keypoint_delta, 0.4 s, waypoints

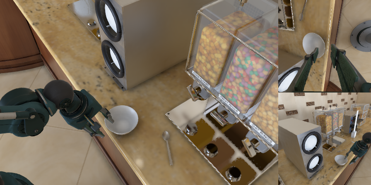R -141 857 518, 29 93 24, -72 37 -58, 52. Camera 954, 0 79 62, 100 0 0

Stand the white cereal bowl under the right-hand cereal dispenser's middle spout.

R512541511489507487513495507
